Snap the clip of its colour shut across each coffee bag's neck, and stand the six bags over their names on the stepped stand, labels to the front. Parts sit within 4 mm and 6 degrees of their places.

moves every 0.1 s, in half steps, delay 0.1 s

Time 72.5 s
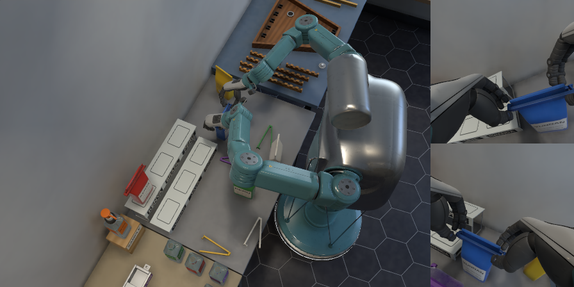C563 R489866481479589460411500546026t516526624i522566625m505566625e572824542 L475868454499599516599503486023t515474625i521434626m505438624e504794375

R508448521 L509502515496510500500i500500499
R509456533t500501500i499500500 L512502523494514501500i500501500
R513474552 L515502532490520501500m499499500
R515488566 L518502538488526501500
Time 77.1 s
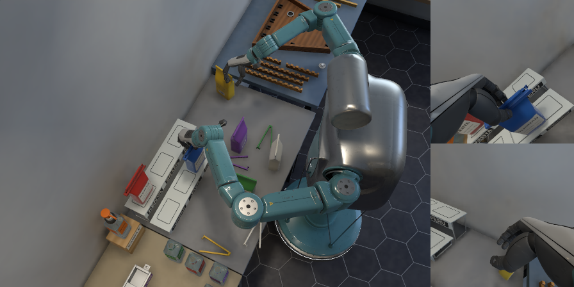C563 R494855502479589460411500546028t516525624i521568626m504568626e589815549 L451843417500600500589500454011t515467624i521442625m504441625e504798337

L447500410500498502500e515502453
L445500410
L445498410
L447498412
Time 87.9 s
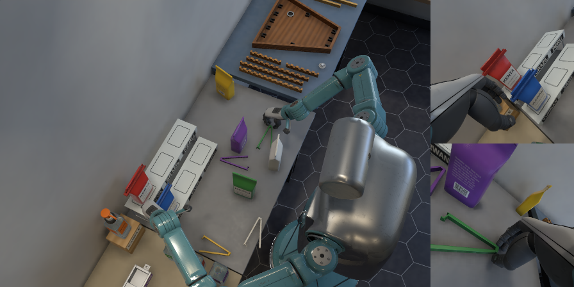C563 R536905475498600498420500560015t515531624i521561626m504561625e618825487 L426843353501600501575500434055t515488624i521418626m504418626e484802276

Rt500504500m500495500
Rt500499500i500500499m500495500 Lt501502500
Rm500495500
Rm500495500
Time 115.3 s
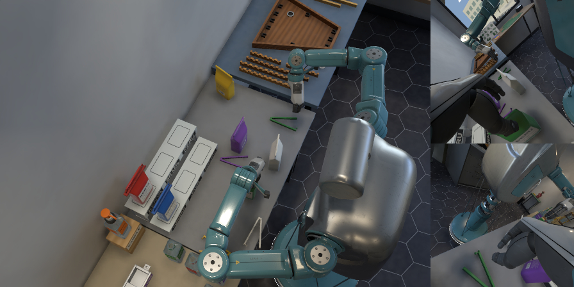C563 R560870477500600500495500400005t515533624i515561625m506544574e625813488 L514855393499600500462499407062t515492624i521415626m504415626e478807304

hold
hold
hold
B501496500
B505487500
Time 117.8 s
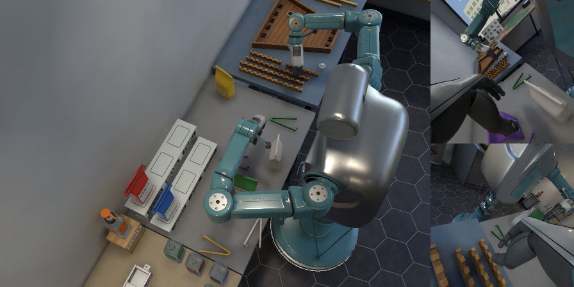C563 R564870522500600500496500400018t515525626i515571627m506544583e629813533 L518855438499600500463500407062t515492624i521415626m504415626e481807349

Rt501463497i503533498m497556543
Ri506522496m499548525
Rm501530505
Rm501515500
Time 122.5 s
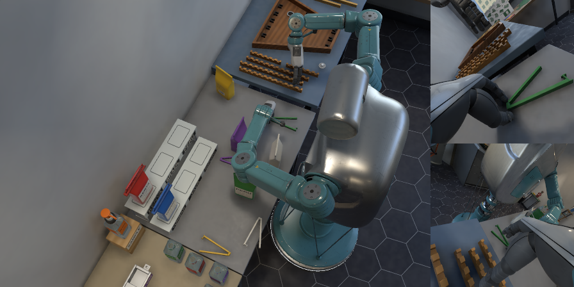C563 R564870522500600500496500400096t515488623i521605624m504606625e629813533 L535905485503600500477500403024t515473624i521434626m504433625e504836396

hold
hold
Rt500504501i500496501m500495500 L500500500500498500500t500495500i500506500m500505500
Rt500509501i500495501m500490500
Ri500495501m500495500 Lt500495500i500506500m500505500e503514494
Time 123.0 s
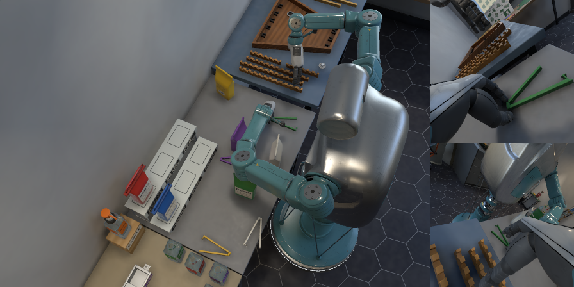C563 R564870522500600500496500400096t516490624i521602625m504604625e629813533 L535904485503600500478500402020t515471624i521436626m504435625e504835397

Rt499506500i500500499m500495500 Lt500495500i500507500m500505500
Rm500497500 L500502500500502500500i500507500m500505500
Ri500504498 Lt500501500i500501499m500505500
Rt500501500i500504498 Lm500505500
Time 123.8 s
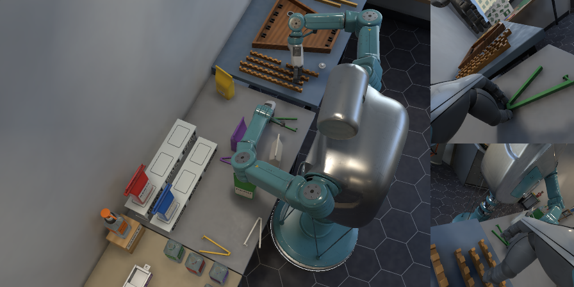C563 R564870522500600500496500400082t515499624i521597627m504596625e629813533 L535904485503600500477500403010t515469625i521440625m504447625e504837396

Rt500498500 L500488500t502484495i499510497m500502498e501510494
R499494494m500501500 L500474500t502484495i499511496e499508492
R495486485i501503498 L498462500t502486496i499512496e497506492
R491472475500502500500 L496448502t502488496i499513495m500502499e495500491
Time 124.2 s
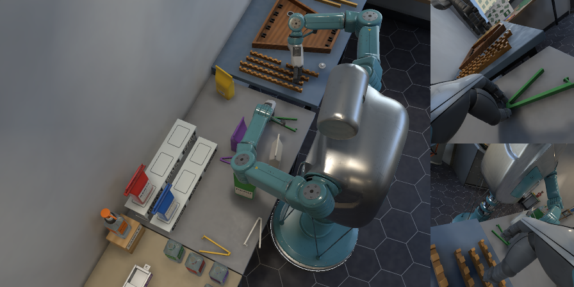C563 R564869521500600500496500400082t515499625i521596627m504595625e629813533 L535900485503600500477500403005t514464623i521440626m504449624e504839394

R486460462500504500500 L490436501
R479444448500504500500t500504500i500505498m500499500 L476422502t503488496
R475436433500504500500t501511501i500501500m500496500 L464414502e470444499
R472434423500506500500t501516501i500497501m500494500 L457408504e470438499
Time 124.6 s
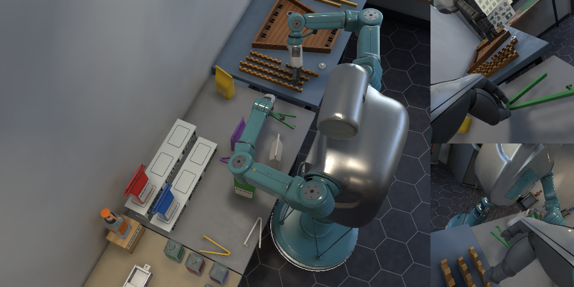C563 R560860513500600500493500400080t515500625i521595627m504595625e627812533 L531887485503600500477501403004t513465623i521440625m504450623e500832393

R470438417500506500500t501514500i500496501 L453404503
R467446410498506500500t500491499i500504498m500504500 L452406501
R465452406498506500500i500506498 L452410497
R464464404498508500500t499486499i500506498 L455424485
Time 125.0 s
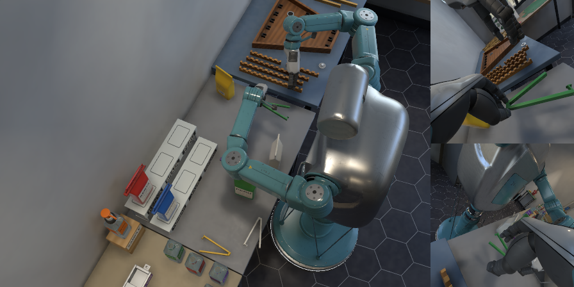C563 R553847493500600500489500401075t516504625i521594627m504594625e618814535 L520865485503600500477501403004t513465623i521440625m504450623e495821392

R462472400498508500500i500505498 L457438471498500498500
R462482398498508500500i500505498e420510498 L460452456498502498500
R463490396500508500500e414506493 L460464444498504498500
R463496396500508502500 L461478426498504496500
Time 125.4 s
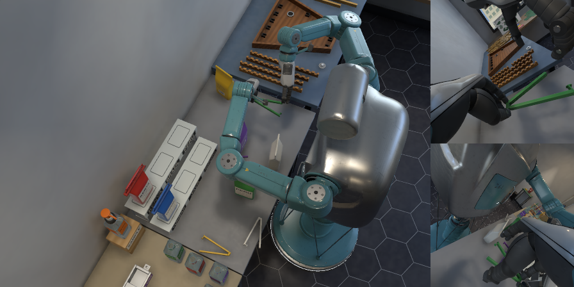C563 R546843474501600500484500401082t515499624i521595627m504595625e601816534 L513855478504600499476500403004t513465623i521440625m504450623e490817384

R461500395500508502500t500504500i500506498m500498500 L461490412496504496500t505488496i499513495
R461502395498508500500t500510501i500502499m500496500 L460498401496504496500
R463500396498508500500t501516501i500498501m500494500 L460500401496504496500
R462500398500508502500t500496500i501502499m500502500 L462502400496504496500
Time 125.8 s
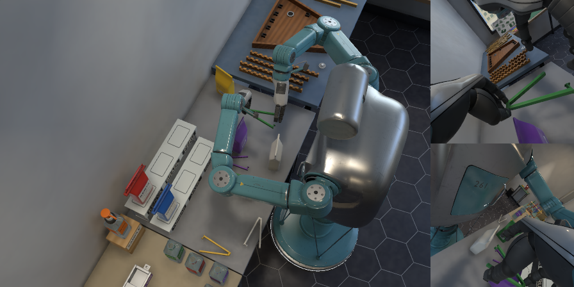C563 R538842452501600500478500402075t515504625i521595627m504593625e580818528 L505853460507600498473500404005t514465624i521440625m504450623e484819366

R462500398500508502500i501500498 L464500400496506496500
R461502395500508500500i500502498e406490438 L462500400497506494500
R461504395498508500500 L462500400497506494500
R463508396498506502500 L462500400496504496500
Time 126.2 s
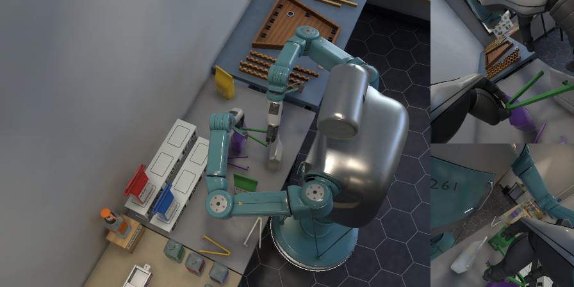C563 R530843431501600501473501404081t515499625i521595626m504595625e560816515 L497853439510599496470499405005t515465624i521440625m504450623e483820347

R462510398500506502500 L462500400494504495500
R462516398500508500500 L464500404494504495500
R462520400500508500500 L465502410496506496500
R463522406498508502500 L470506421e518492440
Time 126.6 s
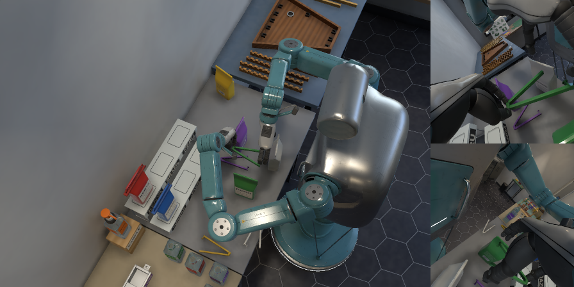C563 R522846407501600501468501405082t515498625i521595626m504596625e546816497 L489853416513599493466498406005t515465624i521440625m504450623e486820330

R468524418498506502500 L475508435498504498500e515490451
R476528437500504502500 L483514452496502498500
R482532458500504502500e486496464 L487516467
R490528479e493486485 L492516483
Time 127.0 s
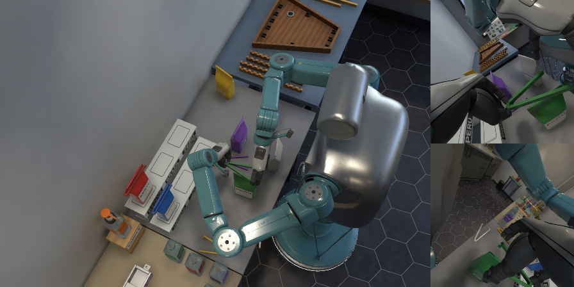C563 R517851393500600501465501406082t515498625i521595626m504596625e540816484 L485855406514599491465497406005t515465624i521440625m504450623e489819322

R497522494e498488498 L497514494t502488496
R500514500
hold
hold
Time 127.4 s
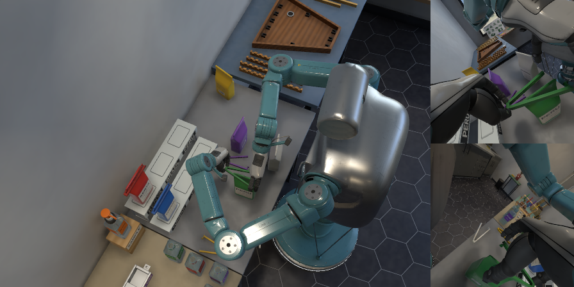C563 R516855392500600500464500407082t515498625i521595626m504596625e540815484 L484858404514599491465497406005t514465624i521440625m504450623e490820321

hold
L500502502500500498500
L500504502502498498500
L500508502504496496500
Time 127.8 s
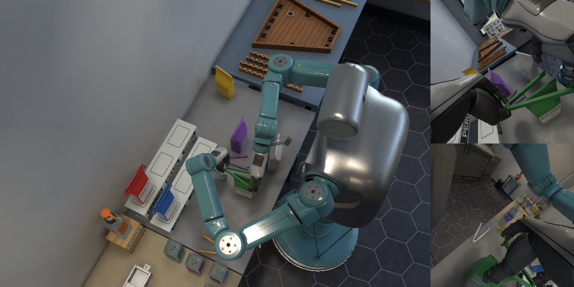C563 R516855392500600500464500407082t515498625i521595626m504596625e540815484 L484858405515598491465497406005t514465624i521440625m504450623e490820321

L498512500507494495500
L498518500
L498524500502496496500
R498506502e500494502 L500530502502498498500
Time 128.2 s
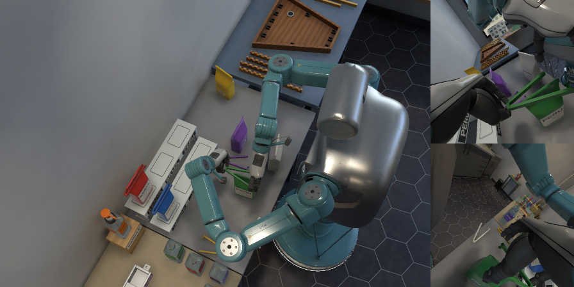C563 R516855392500600500464500407082t515498625i521595626m504596625e540815484 L484861405518598495468501405005t514465624i521440625m504450623e491822320

R498512502e500492502 L500532500
R498522502500500498500e502502502 L504530498
R500530502e502512500 L506522497500498500500
R500536502 L515514493500496500500
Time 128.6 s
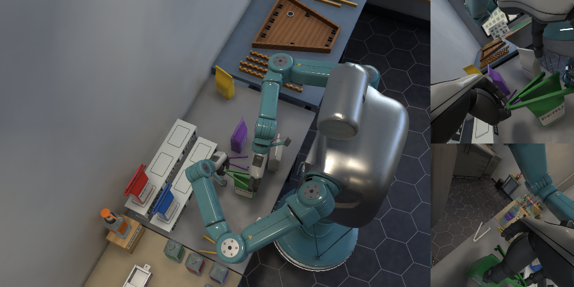C563 R516858392500600500464501407082t515498625i521595626m504596625e540816485 L484867405519598496469502405005t514465624i521440625m504450623e492824319

R500538500 L519506490500494500500
R498536500 L517500490500494500500
R500534500 L513500493500496500500
R500526500
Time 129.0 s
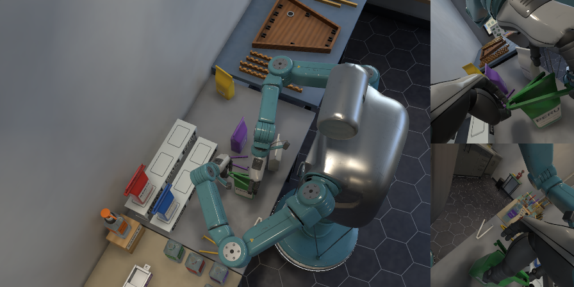C563 R515865392501600500464501407082t515498625i521595626m504596625e541820485 L488868403519598497472502404005t514465624i521440625m504450623e494824315

R500518500
hold
hold
R500500500
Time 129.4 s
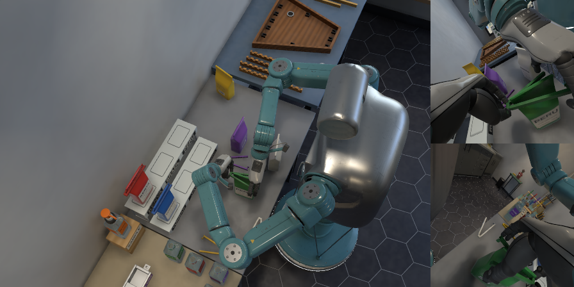C563 R515869392501600500464501407082t515498625i521595626m504596625e541821485 L488868403519598497473502404005t514465624i521440625m504450623e494824315

L502500500
hold
hold
Rt500504500i500496500m500495500
L498500500500498500500
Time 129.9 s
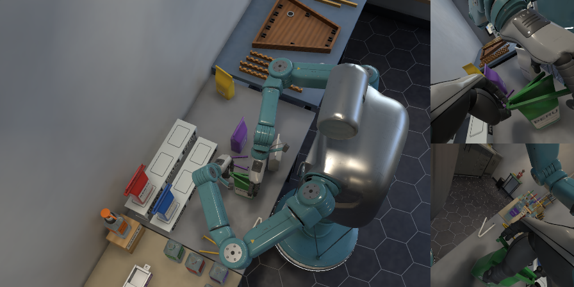C563 R515869392501600500464501407079t515500625i521594626m504594625e541821485 L488868403519598497473502404005t514465624i521440625m504450623e494824315

R502500500500500502500i500496500m500495500
Rt500503500i500496500m500495500 L500500500500496500500t504488497i499514495
Rt500503500i500496500m500495500 L502500500500496500500
Rt500503500i500496500m500495500 L500500498500494500500
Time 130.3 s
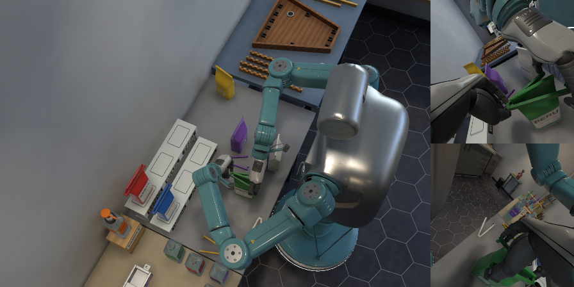C563 R516869392500600500464500407069t515504625i521589626m505587625e541821485 L488868403519598497475502403005t514466624i520441625m504450623e494824315

Rt500503500i500496500m500495500 L500500498500492500500
Rt500503500i500496500m500495500 L500500500500492500500
Rt500503500i500496500m500495500 L500500500500492500500
Rt500503500i501496500m500495500 L500500498500490500500
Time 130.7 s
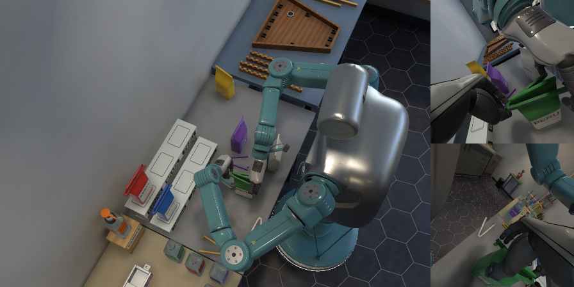C563 R516869392500600500464500407062t515507625i521585626m505582625e541821485 L488868403519598498480502402005t514466624i520441625m504450623e495823313

Rt500503500i501496500m500495500 L500500498500488500500
Rt500504500i500495500m500495500 L500500498500490500500
Ri500495500m500495500 L500500500500490500500
Rt500504500i500495500m499495500 L500500500500490500500
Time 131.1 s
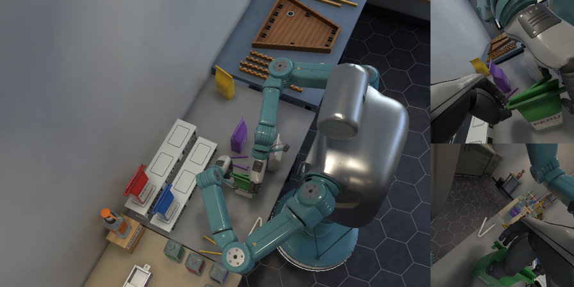C563 R516869392500600500464500407053t515510625i521579626m505576625e541821485 L488868403519598500488502401005t514466624i520441625m504450623e496823311

Rt500504500i500495500m499495500 L500500498500492500500
Rt500504500i500495500m500495500 L500500498500494500500
Rt500505500i500494500m500495500 L500500500500496500500
Rt500505500i500494500m500495500 L500500500500496500500
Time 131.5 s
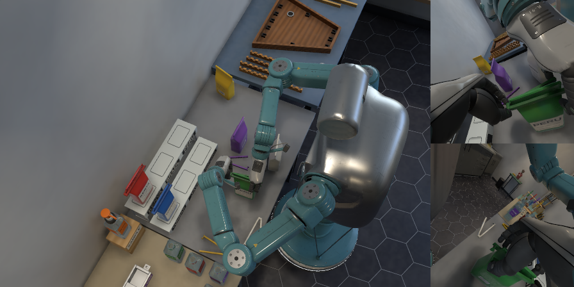C563 R516869392500600500464500407042t515515625i521573626m504570625e541821485 L488868402519598501493502400005t514466624i520441625m504450623e497822310

Rt500505500i500494500m500495500
Rt500505500i500494500m500495500
Rt500506500i500494500m500495500
Rt500506500i500494500m500495500
